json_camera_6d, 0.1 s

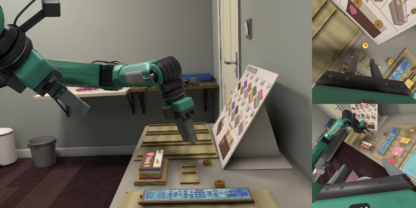R -169 -23 569, 38 44 82, 66 49 -57, 110. L 98 100 899, 34 93 16, 40 1 -92, 37. Camera 354, -6 -98 -18
{"right": {"position": [-0.169, -0.023, 0.569], "rotation": [0.651, -0.752, 0.102, 0.658, 0.493, -0.569], "gripper": 0.110}, "left": {"position": [0.098, 0.100, 0.899], "rotation": [0.849, -0.378, 0.369, 0.403, 0.011, -0.915], "gripper": 0.037}}

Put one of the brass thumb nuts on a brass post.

{"right": {"position": [-0.169, -0.023, 0.569], "rotation": [0.651, -0.752, 0.102, 0.658, 0.493, -0.569], "gripper": 0.110}, "left": {"position": [0.123, 0.108, 0.908], "rotation": [0.912, -0.401, 0.086, 0.147, 0.126, -0.981], "gripper": 0.037}}
